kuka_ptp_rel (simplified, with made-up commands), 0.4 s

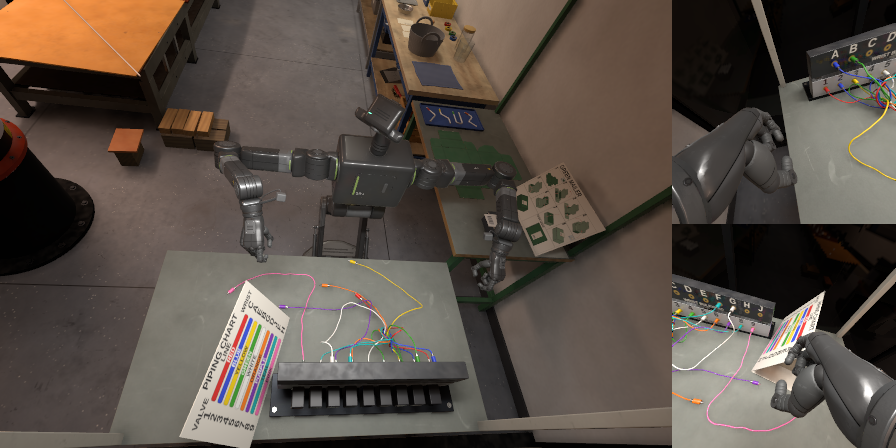R joints 112 95 -85 122 93 -72 46, 370 -378 1161, 8 36 -93, 98 -18 1, 15, tips 17 26 106, 17 68 108, 7 43 74, -10 40 66, -22 39 60. L joints 93 97 -89 117 87 -52 38, 396 396 1059, 6 -35 -94, -98 -18 0, 15, tips 17 -26 106, 17 -67 108, 7 -44 74, -10 -41 66, -22 -40 59. Torso joints 336. Base. Camera 860 -311 2057, -56 14 -81, 3 99 15

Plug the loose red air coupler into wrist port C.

R: PTP_REL {A1 -0.04, A2 0.12, A3 -0.01, A4 -0.46, A5 0.56, A6 -0.06, A7 -0.91}
R: GRIP(14.8)
L: PTP_REL {A1 0.06, A2 -0.08, A3 0.10, A4 0.26, A5 -0.28, A6 -0.18, A7 0.41}
L: GRIP(15.0)
SET_base({forward -4.9, left -10.6, turn_left 0.04})
